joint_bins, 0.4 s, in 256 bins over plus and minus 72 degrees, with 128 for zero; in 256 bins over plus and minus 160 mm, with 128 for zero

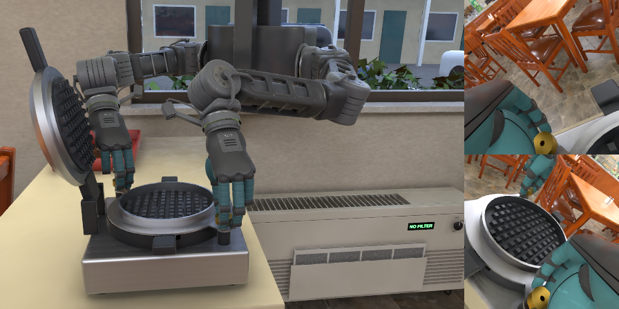R joints 86 12 -80 55 89 -59 -13, 695 17 966, 1 0 -100, 60 80 0, 22, tips 15 28 124, 24 64 125, 6 66 125, -10 40 64. L joints 80 25 -69 58 37 -90 74, 740 273 967, -1 1 -100, -69 -72 0, 23, tips 15 -28 124, 24 -65 126, 6 -65 125, -10 -41 64. Torso joints 280. Base. Camera 1284 560 1261, -85 -43 -29, -46 89 2

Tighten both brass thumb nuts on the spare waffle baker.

134 128 116 145 87 119 221 20 128 129 128 128 127 128 128 127 128 128 128 125 124 145 132 143 152 159 70 18 128 126 128 128 130 127 127 130 127 128 128 125 128 128 128 128
